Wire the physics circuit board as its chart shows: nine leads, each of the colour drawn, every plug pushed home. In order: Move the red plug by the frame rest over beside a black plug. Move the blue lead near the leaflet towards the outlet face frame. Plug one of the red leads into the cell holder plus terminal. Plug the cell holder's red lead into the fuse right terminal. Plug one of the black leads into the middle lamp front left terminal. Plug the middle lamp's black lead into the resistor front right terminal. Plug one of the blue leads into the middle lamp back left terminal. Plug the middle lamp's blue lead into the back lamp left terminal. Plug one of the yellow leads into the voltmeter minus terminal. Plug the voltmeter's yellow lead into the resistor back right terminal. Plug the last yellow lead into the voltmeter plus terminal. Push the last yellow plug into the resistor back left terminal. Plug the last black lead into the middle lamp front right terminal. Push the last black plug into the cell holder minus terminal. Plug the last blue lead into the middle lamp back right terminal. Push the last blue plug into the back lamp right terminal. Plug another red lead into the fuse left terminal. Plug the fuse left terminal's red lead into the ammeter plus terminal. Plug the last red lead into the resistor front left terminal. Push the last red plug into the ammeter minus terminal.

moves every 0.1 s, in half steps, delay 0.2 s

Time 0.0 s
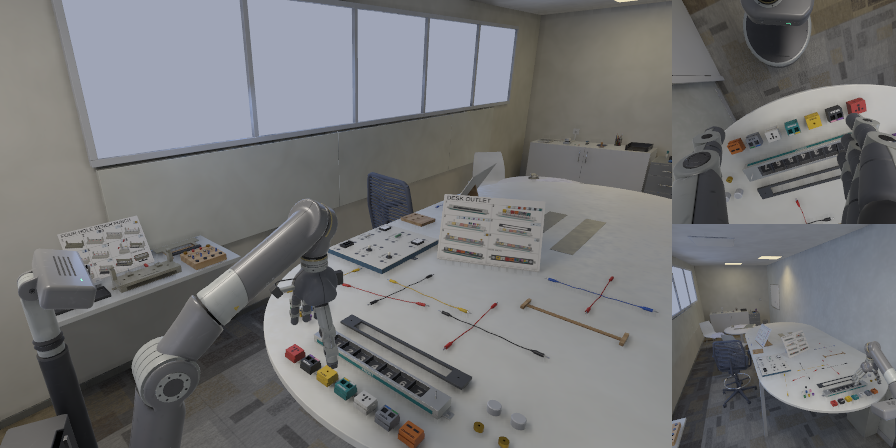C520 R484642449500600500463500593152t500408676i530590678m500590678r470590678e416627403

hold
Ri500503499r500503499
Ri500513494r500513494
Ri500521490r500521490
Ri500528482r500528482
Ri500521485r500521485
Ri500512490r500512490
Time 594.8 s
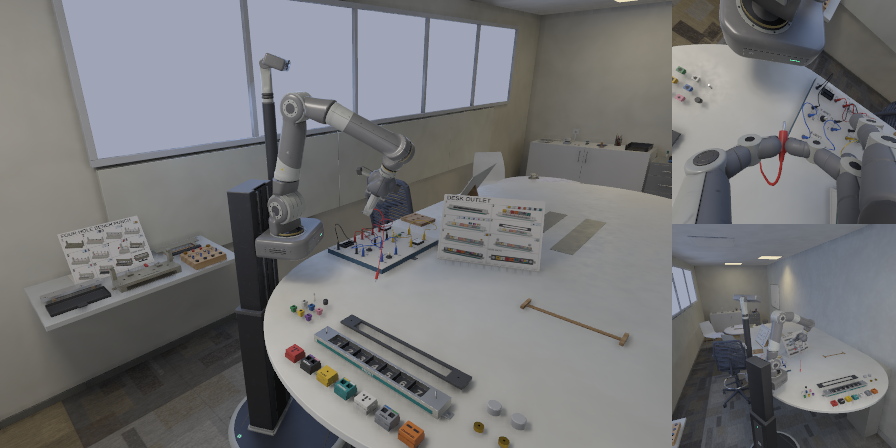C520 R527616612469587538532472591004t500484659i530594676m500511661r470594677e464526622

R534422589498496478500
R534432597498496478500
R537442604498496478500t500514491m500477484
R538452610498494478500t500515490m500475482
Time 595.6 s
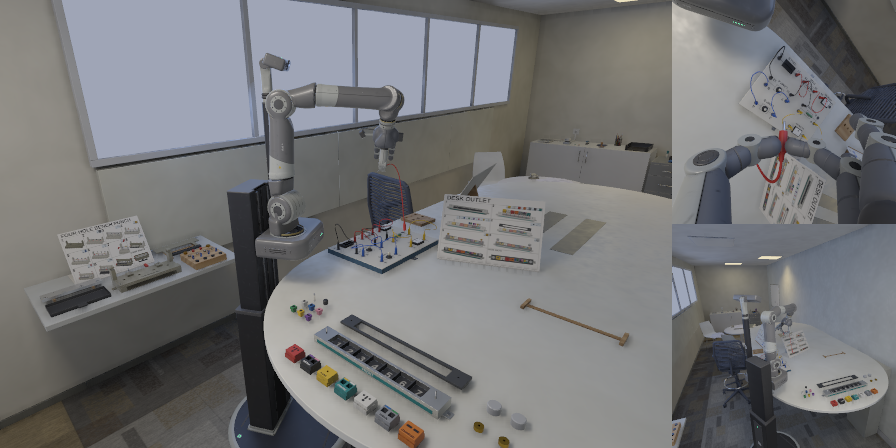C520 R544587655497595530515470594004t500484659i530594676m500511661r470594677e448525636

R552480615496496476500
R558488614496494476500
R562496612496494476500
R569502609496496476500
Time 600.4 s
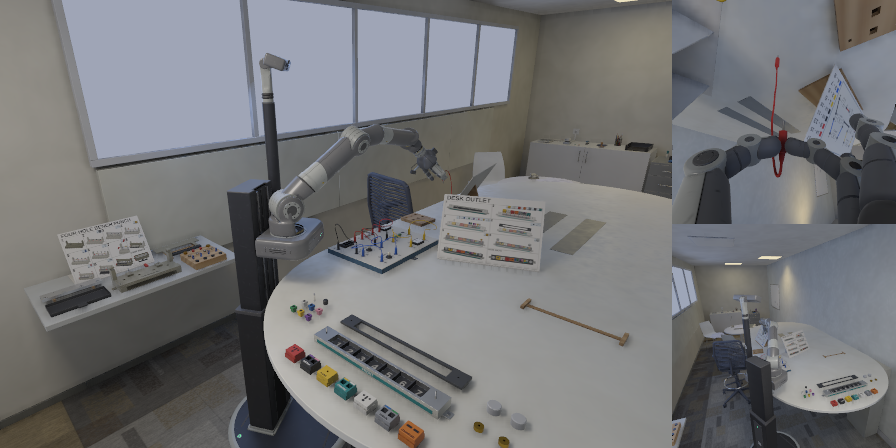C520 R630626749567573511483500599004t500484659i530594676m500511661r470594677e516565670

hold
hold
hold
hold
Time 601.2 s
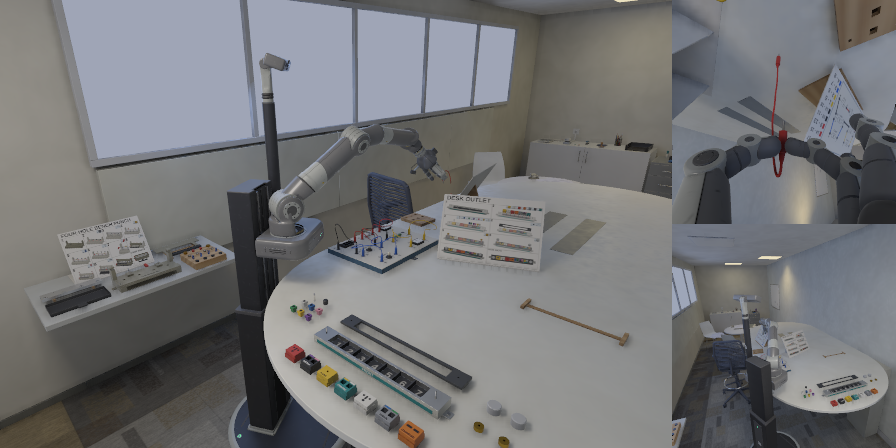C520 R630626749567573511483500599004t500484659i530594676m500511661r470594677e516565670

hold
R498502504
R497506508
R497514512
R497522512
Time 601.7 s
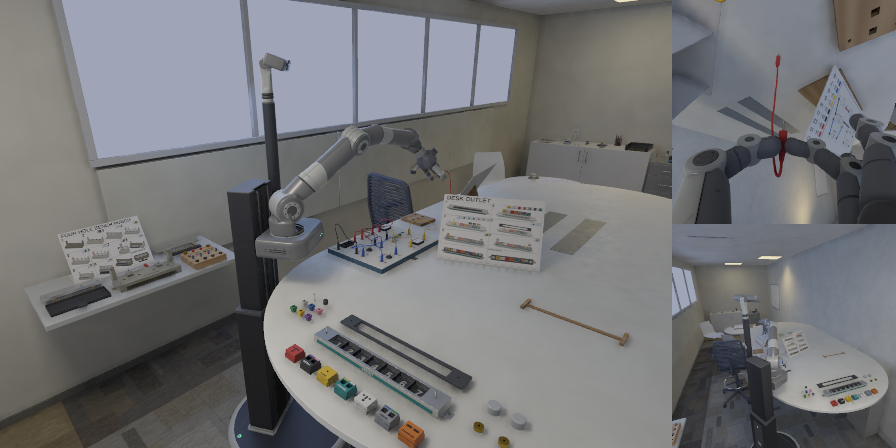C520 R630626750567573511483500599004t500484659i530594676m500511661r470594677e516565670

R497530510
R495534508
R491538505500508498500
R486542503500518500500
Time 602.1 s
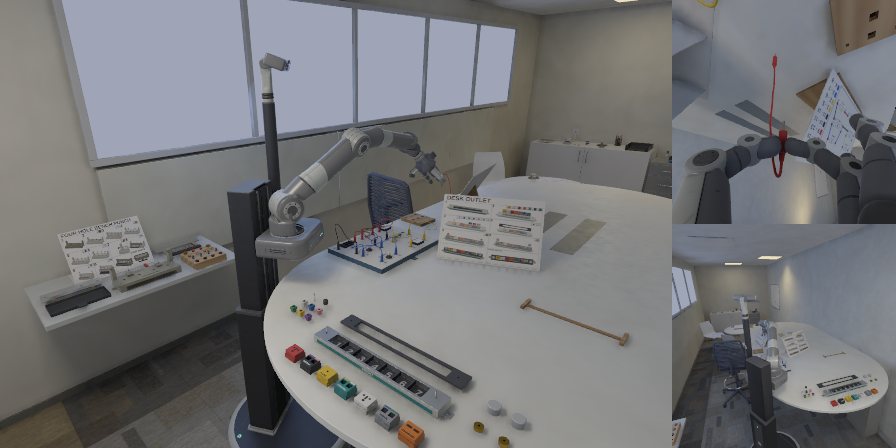C520 R629632752567573511484501599004t500484659i530594676m500511661r470594676e517567672

R476548500500524500500t500508496m500486491r500501500
R468552497498528500500t500510495m500483489
R455552492498532500500t500511494m500481487
R443554489500534500500t500513492m500479485
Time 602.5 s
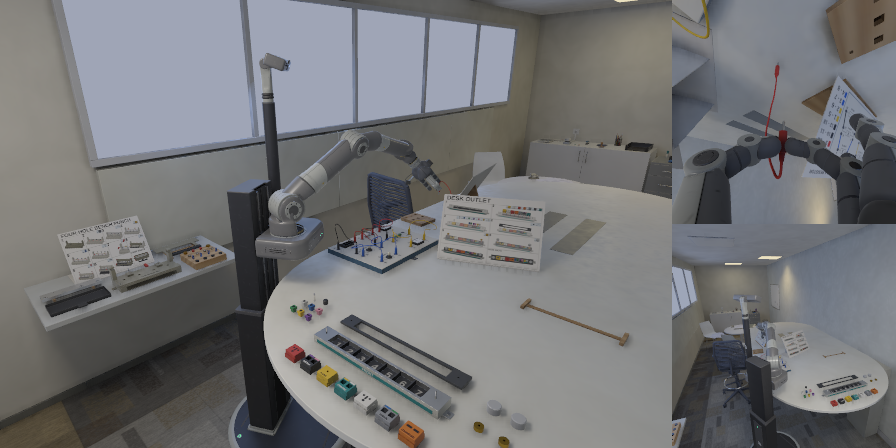C520 R625642752568573501498500600004t500484659i530594676m500511661r470594676e515570677

R433558484500536500500t500514491m500477483
R428560479498538500500t500516490m500475482
R424558477498540500500
R422556475498538502500
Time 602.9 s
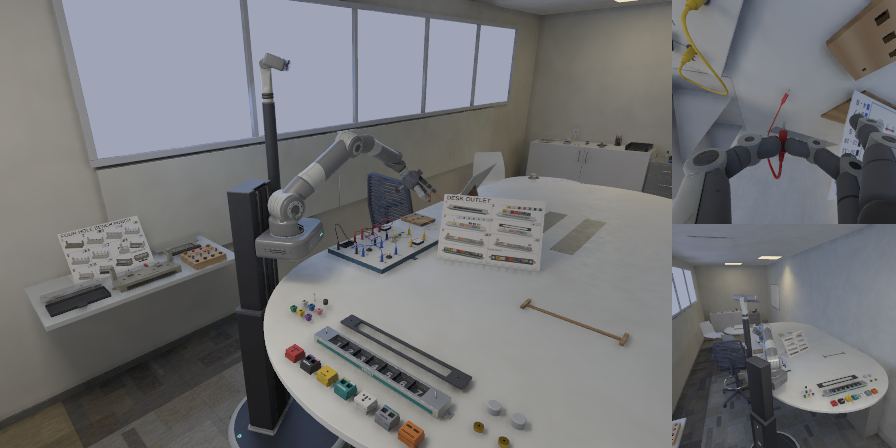C520 R612655749566573483524500597004t500484659i530594676m500511661r470595676e510571686

R422550475498538502500
R426544473498536502500e488516525
R434540474498534502500e492516517
R442536475500532502500
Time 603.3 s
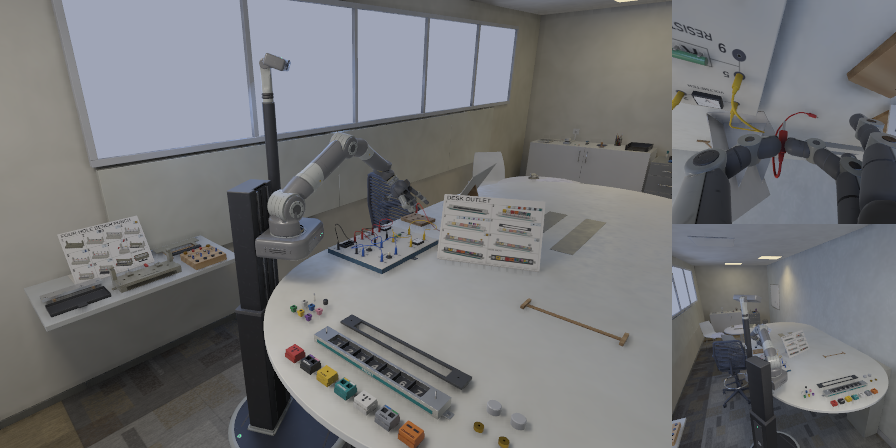C520 R595666743559573465551500586004t500484659i530594676m500511661r470595676e505573693

R452532478500526502500
R462526481498520502500
R473524484498512502500
R481524488t500514491m500477484r500499500
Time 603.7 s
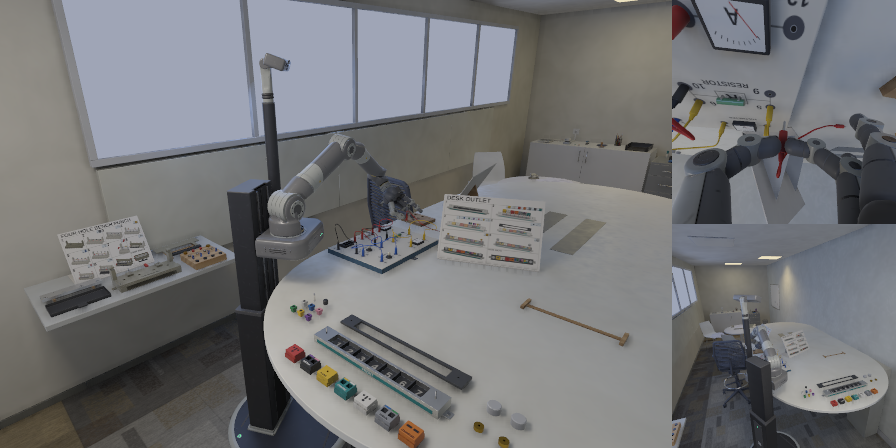C520 R584673738550573454567501574004t500484659i530594676m500511661r470595676e503575696

R489522491500502500500t500511493i500498501m500482488r500497501
R493518493t500507495i500497501m500487491r500497501
R496514496t500509495i500498501m500487493r500499500
R498510498i500501500r500501500
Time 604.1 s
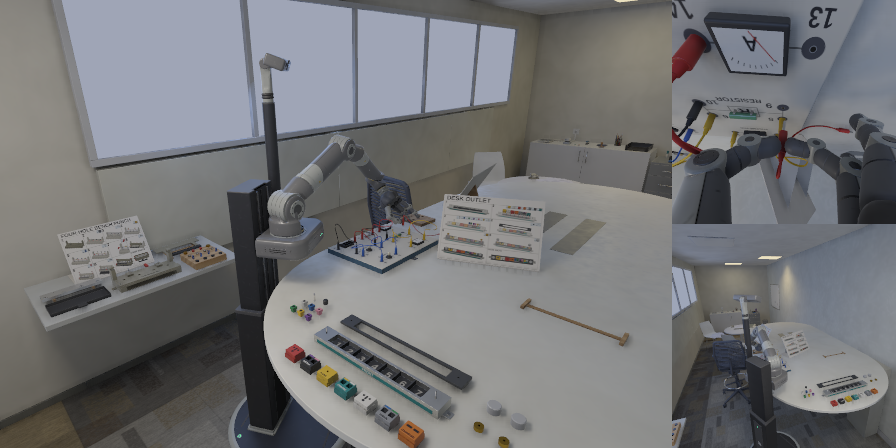C520 R579679736547573451571501570004t500484659i530594676m500511661r470593677e503577697

R500506500
R500502500
hold
hold
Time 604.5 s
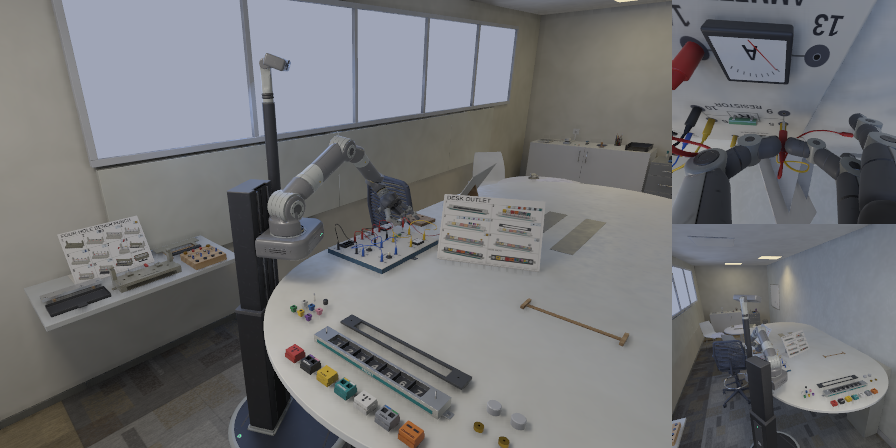C520 R579681735547573451571501570004t500484659i530594677m500511661r470594677e503577698

hold
R498508500
R498516500
R500514498
R502508496
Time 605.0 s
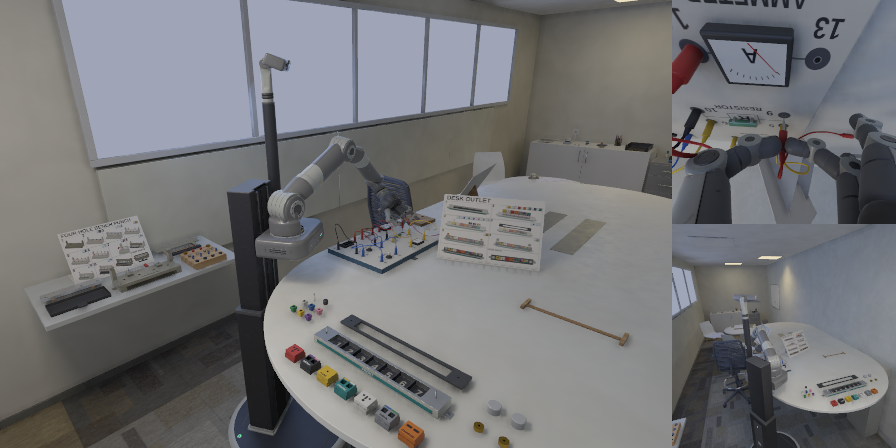C520 R579683735547573451571501570004t500484659i530594677m500511661r470594677e503578698

R502504496
R502504496
R500504498
R500506500
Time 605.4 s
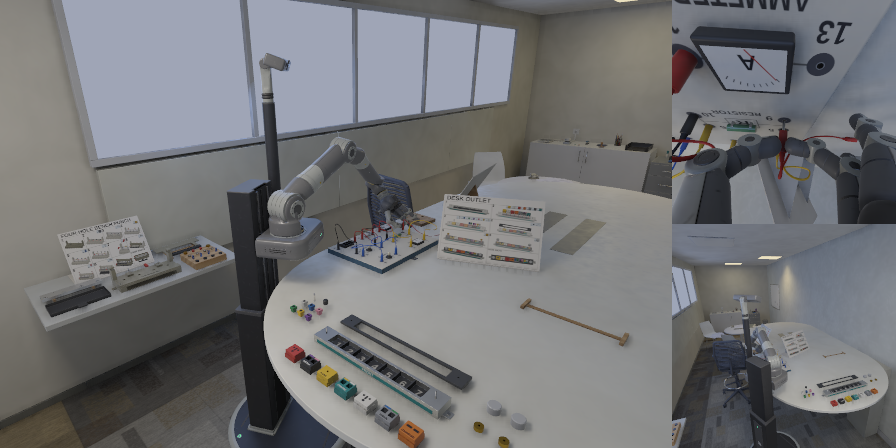C520 R579684735547573451571501570004t500484659i530594677m500511661r470594677e504579698

hold
hold
hold
hold
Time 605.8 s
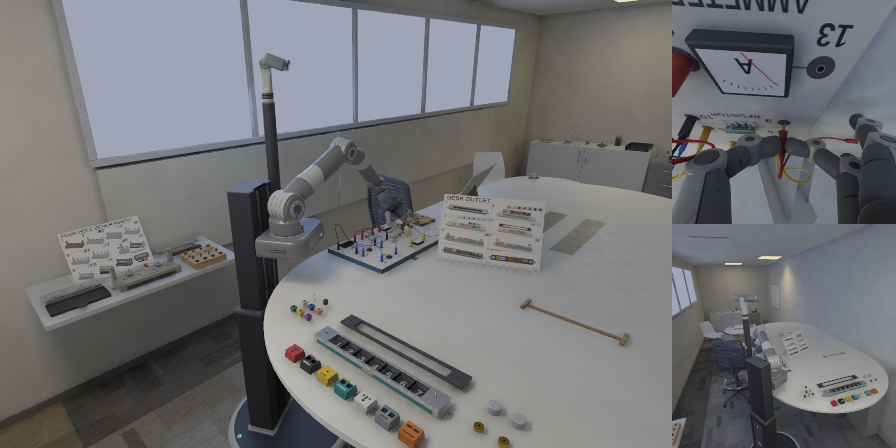C520 R579685735547573451571501570004t500484659i530594677m500511661r470594677e504580698

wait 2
R498502500
hold
R498502500
R498504500r500501499
R500506500t500509494i500501499m500485491
R500510500t500511493m500483489
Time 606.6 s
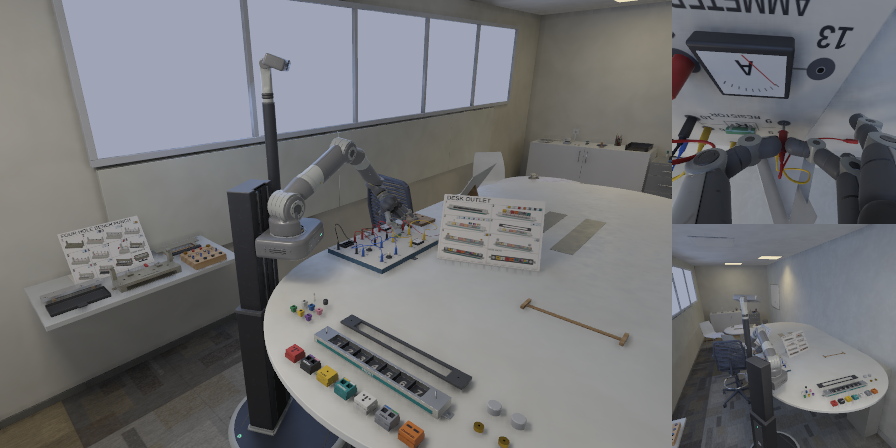C520 R579685735547573451571501570004t500484659i530594677m500511661r470594677e504580698

R500512500t500512492m500481488
R500512500t500514491m500479486
R500508498t500515490m500476484
Rt500517489m500474482
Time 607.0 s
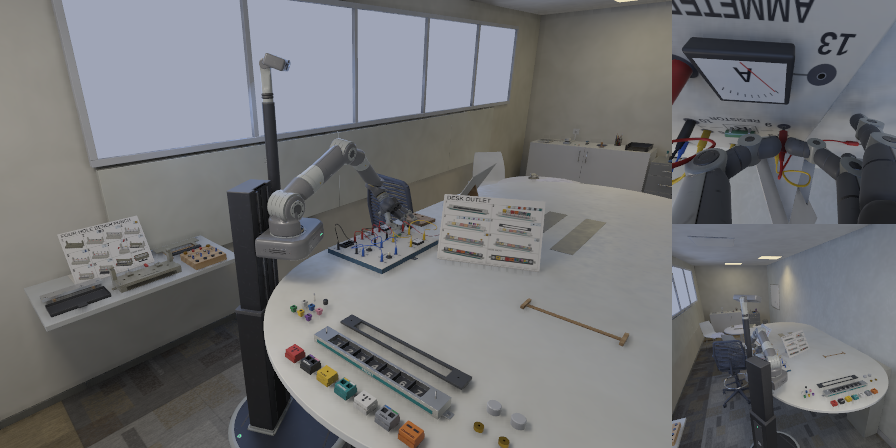C520 R579687735547573451571501570004t500484659i530595676m500511661r470594676e504581699

hold
hold
hold
hold
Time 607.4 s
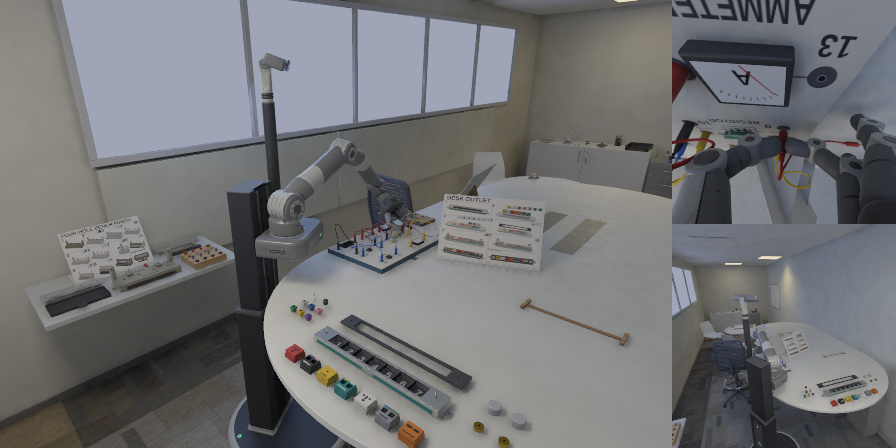C520 R579687735548573451571501570004t500485659i530595676m500511661r470595676e504581699

R500504500t500515490i500503499m500477484r500503499
R500500500504500502500t500507494i500513493m500489491r500513493
R500496498517500514500t500497498i500521488m500502497r500519489
R500490496532498525500t500494500i500526483m500508499r500522486
R503484494538498529500t500493500m500509500r500520486
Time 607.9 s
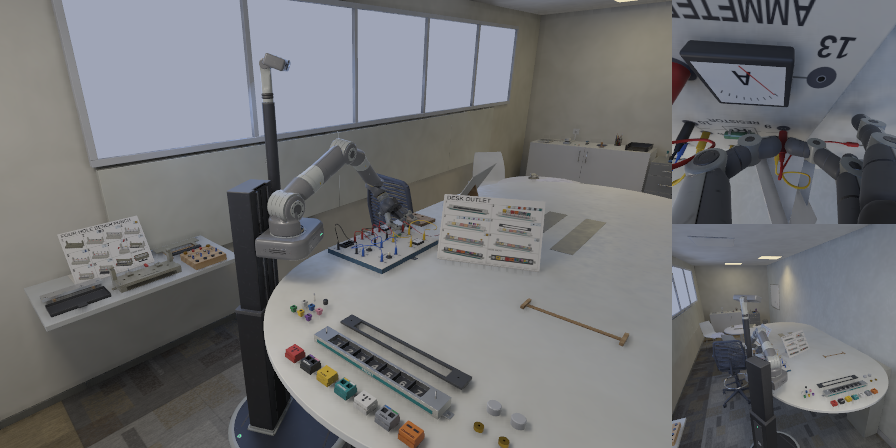C520 R579687735547573451571501570004t500485659i530596675m500511661r470596676e505580698

R503480494540498530500t500495500i500511491
R504484496541498532500t500498500m500503501
R507490495541498532500i500501499
R509494491541500532500i500503498m500499500
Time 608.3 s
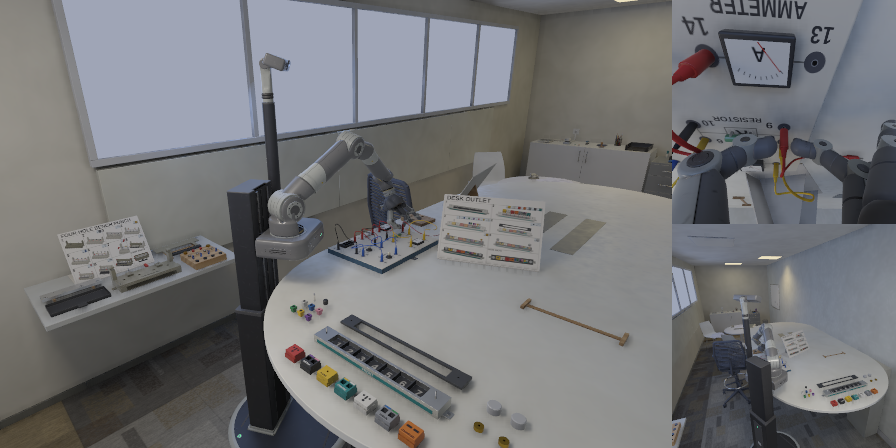C520 R579685735531591474570497571017t500479658i530624658m500519660r470622659e513570682

R509498491538500529500t500506500i500502498m500496500e551512406
R507498495524500518500m500495500
R502500498509500507500t500505500m500495500
Rt500504500m500495500
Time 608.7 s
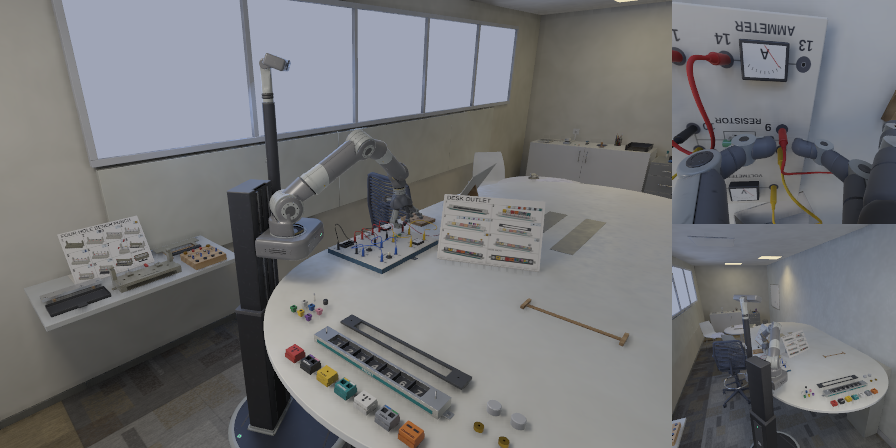C520 R579684734509600502570492571017t500479658i530624658m500519660r470624657e523569662

Rt500503500m500495500
Rt500503500m500495500
Rt500499500m500499500
Rt500503497i500498502m500493496r500498502
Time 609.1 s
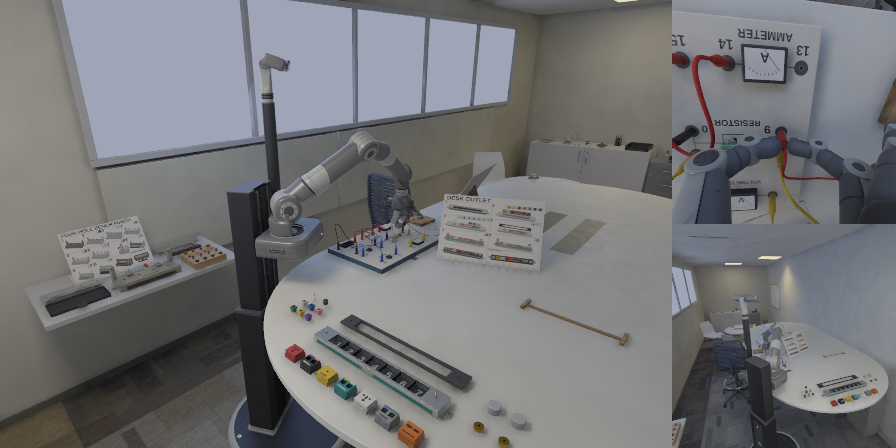C520 R579684734506600506570491571005t500485658i530624657m500513660r470624657e524569659

Rt500507495i500493506m500488493r500493505
Rt500510494m500484491r500493506
Ri500492506m500484491r500492506
Ri500492506r500492506
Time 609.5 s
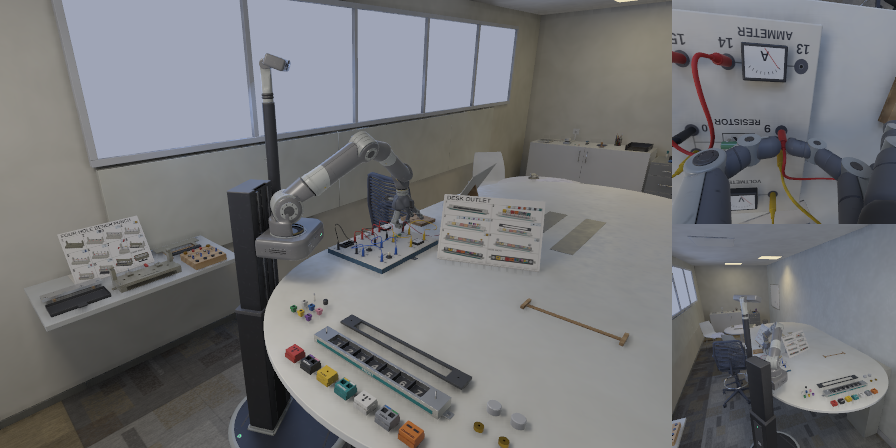C520 R580684734506600506570491570004t500484658i530623659m500512660r470623659e524569659

R500504500i500492506r500492506
R500506500i500492505r500492505
R500510500i500492505r500492505
R502514500i500492505r500492505
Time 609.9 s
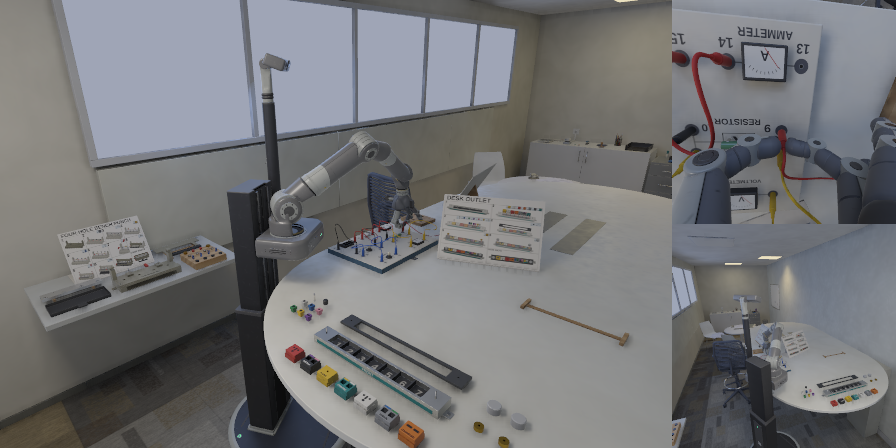C520 R580684734506600506570491570004t500484658i530613666m500512660r470613667e524569659

R500518500i500492505r500492505
R500522500i500492504r500492504
R500524498
R500524498
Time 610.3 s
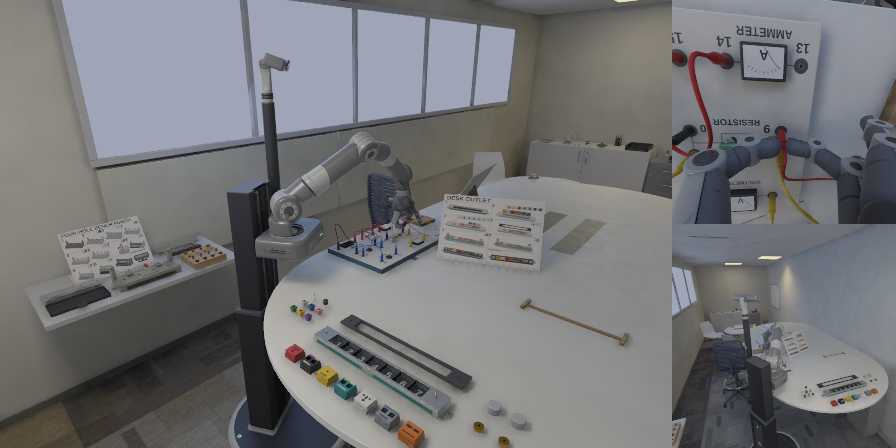C520 R580685734506600506570491570004t500484658i530604672m500512660r470603672e524570659

R500518498i500496502r500496502
R500520498
hold
hold
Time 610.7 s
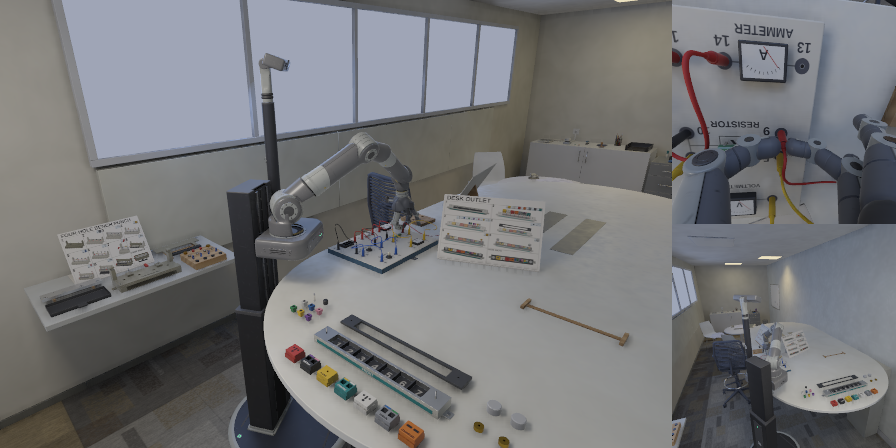C520 R580686734507600506570491570005t500484658i530598675m500512660r470597675e525571659

R500512498t500509496i500502499m500486493r500503498
R500506500t500504498i500514492m500493497r500514492
R498502502t500496500i500522487m500505500r500517491
R493498505t500493501m500509501r500522486
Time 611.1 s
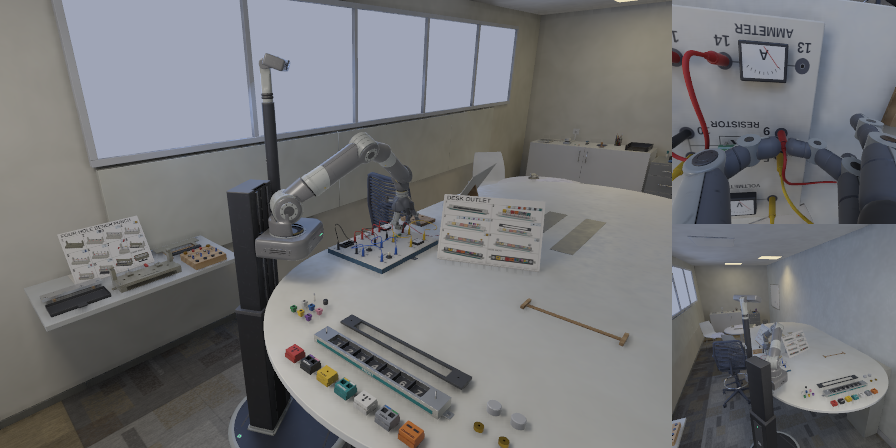C520 R580686734507600506570491570005t500484658i530596676m500512660r470596676e525570659

R487488511t500492501i500516489m500510501r500518487
R482476517t500495500i500512491r500513489
R480462518m500502500
R484452517r500504497
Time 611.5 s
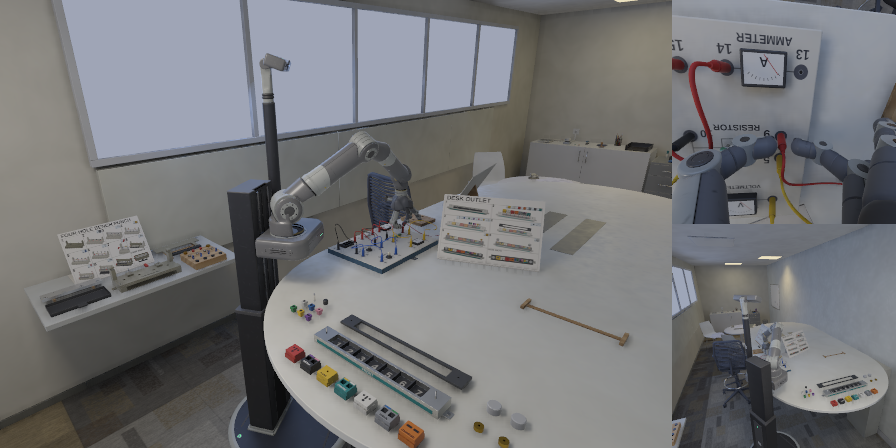C520 R578684736506600506571491570018t500478658i530618662m500520660r470619661e524570660

R489444509
R496438504
R498438500
R504442500500502500500
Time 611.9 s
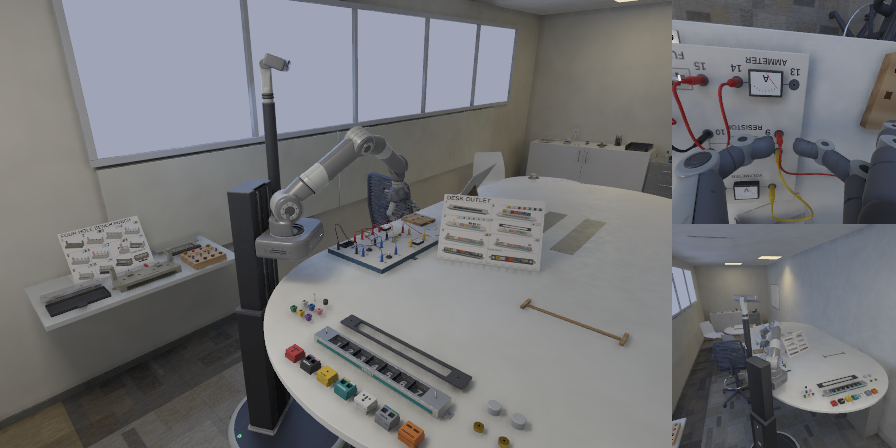C520 R575675739507600506570491570021t500477657i530623658m500521660r470626656e520564660

R532450501502510496500
R560458501507522495500i500502498
R570474500513532491500e511508493
R568490500515538487500e509504491
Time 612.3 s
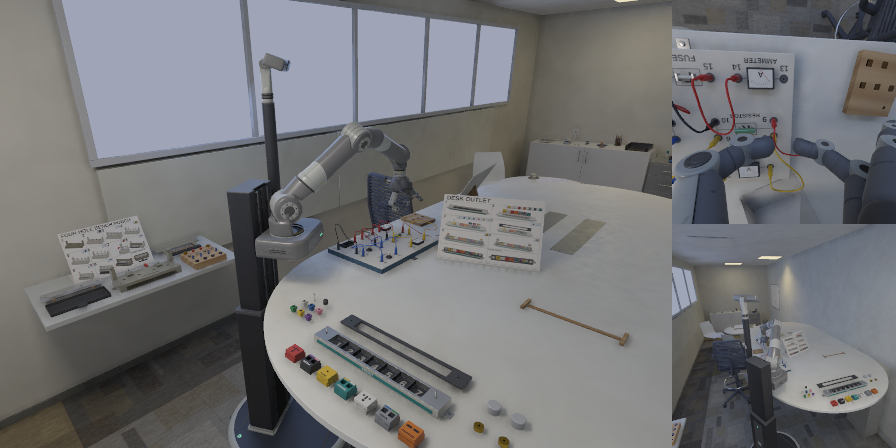C520 R578662739508599507573489568021t500477658i530623658m500521660r470625657e517560659

R560496499517542487500
R552498503521544486500
R550500502523544486500
R550500500525544488500
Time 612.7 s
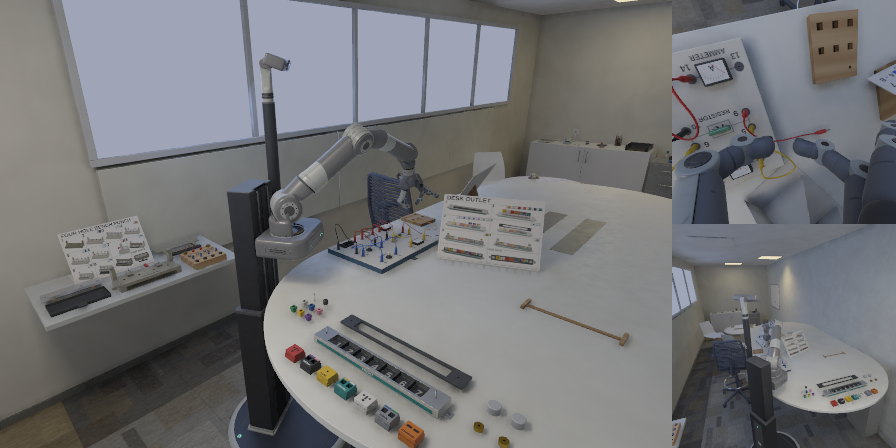C520 R595658740520597515589475539021t500477658i530623659m500521660r470625657e519562658

R548500498527544490500
R546500500527542490500
R546502500529542491500
R546504500531542491500
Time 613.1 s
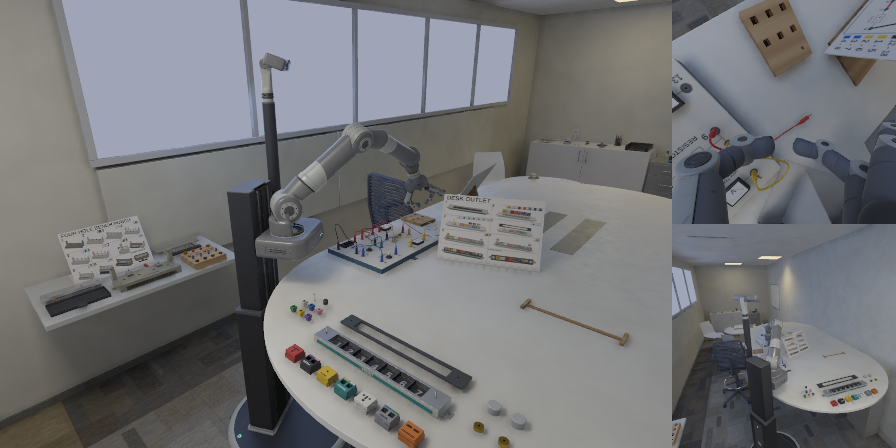C520 R606658740534591523593465501021t500477658i530623659m500521660r470625657e518560657

R548502500533540491500
R548502500535538493500
R550506500535536495500
R552510501537536495500
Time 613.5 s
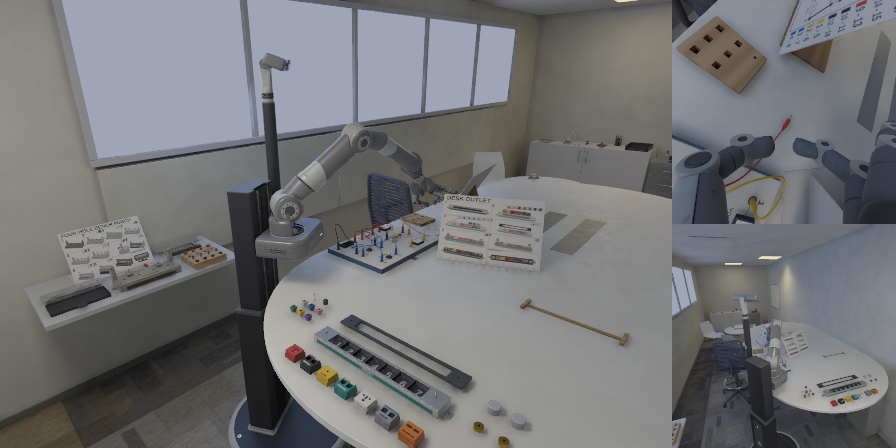C520 R616658740546584530587463468021t500477658i530623659m500521660r470625657e517560658

R554516501537534495500
R554524503537530495500
R548548500532526497500
R536570499526522498500
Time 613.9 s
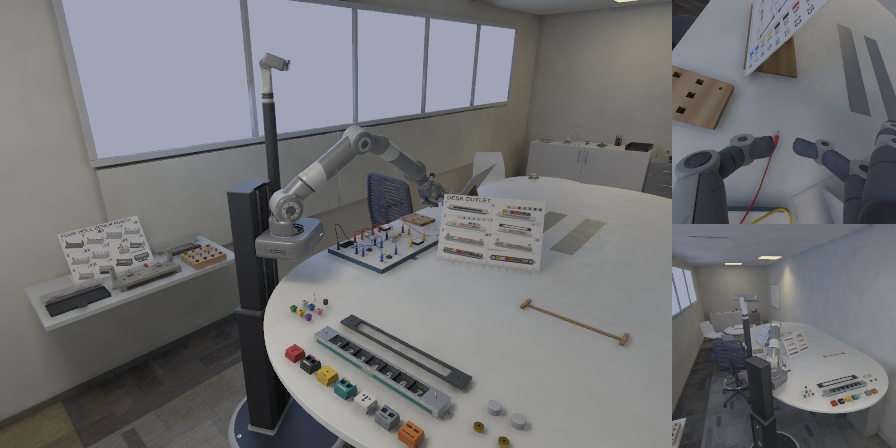C520 R630660741559572537571476434021t500477658i530623659m500521660r470625657e519563662

R518582500516512497500
R504582500
R498562500
R498538500
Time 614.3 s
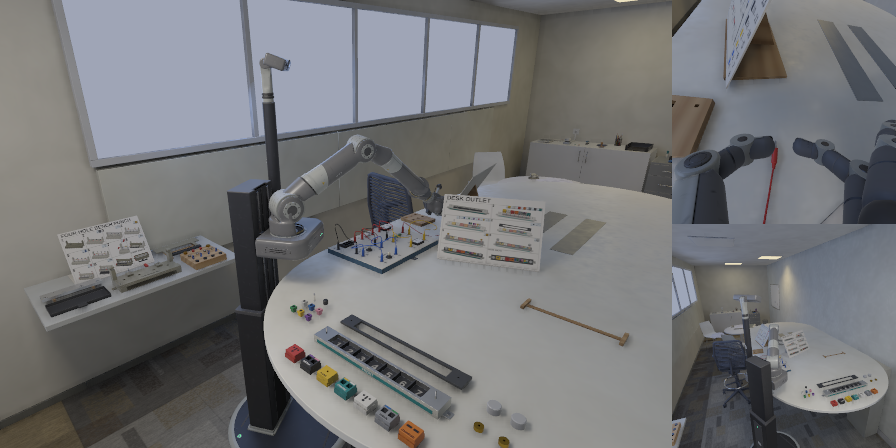C520 R636676741564565540562488422021t500477658i530623659m500521660r470625657e522573669

R498516500
hold
hold
hold
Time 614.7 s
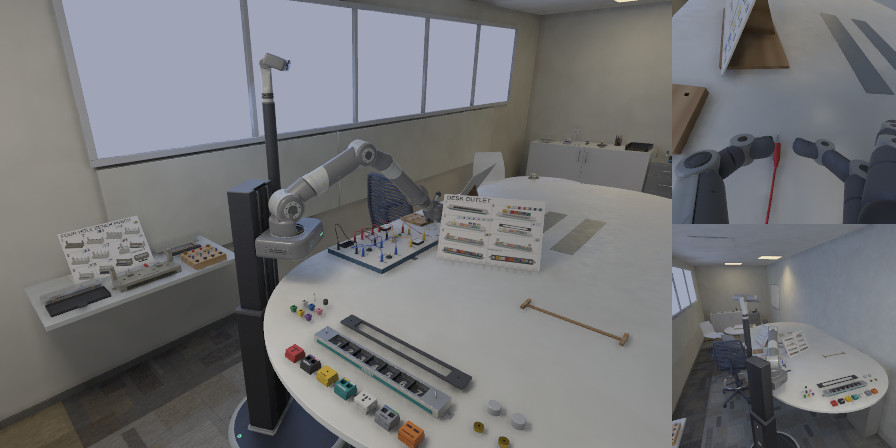C520 R636683741565565540562487422021t500477658i530623659m500521660r470625657e523578673

R498500500
hold
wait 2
R500514498500502500500
R500530498
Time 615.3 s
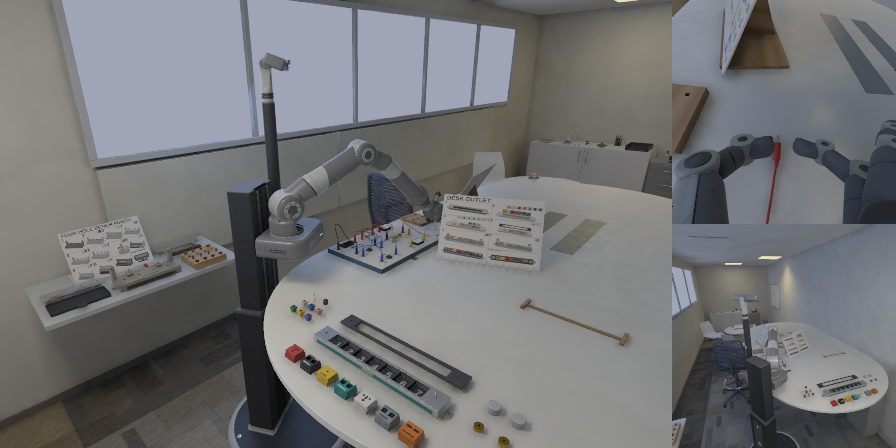C520 R636683741565565540561487422021t500477658i530623659m500521660r470625657e523578673

R500542500500504500500
R500546498
R498540500500502500500
R500532498
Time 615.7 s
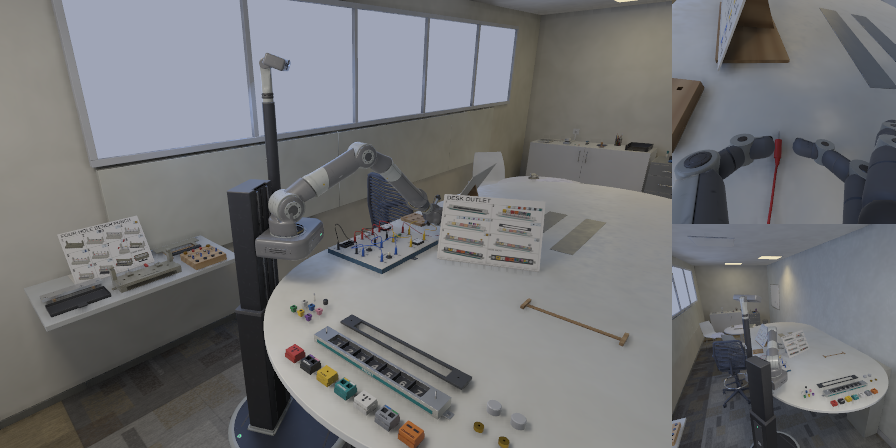C520 R636689741565565539560487421021t500477658i530623659m500521660r470625657e523582677

R500520498
R498514498t500504500i500502498m500495499
Rt500505500
Rm500495500
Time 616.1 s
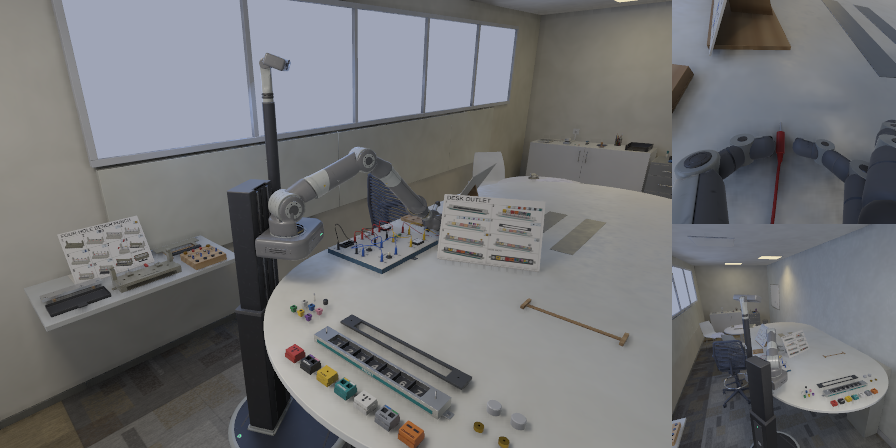C520 R636696741565565539559487420021t500477658i530623659m500521660r470625657e524586679

R500500500t500504500m500495500
Rt500503500m500495500
Rt500503500m500495500
Rt500504500m500495500
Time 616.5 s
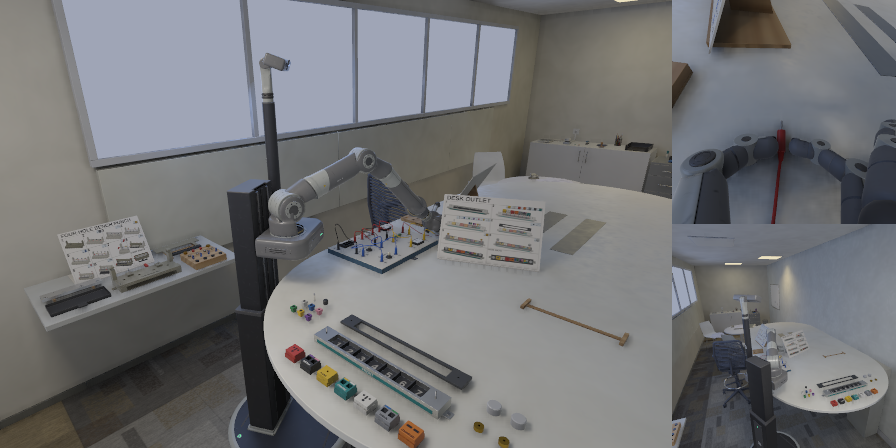C520 R636697741566565539559487421011t500481658i530622660m500516660r470625657e524587680

Rt500504500m500495500
Rt500501499m500496498
Rt500507495i500499500m500487492r500496503
Rt500512491i500496503m500479485r500493506
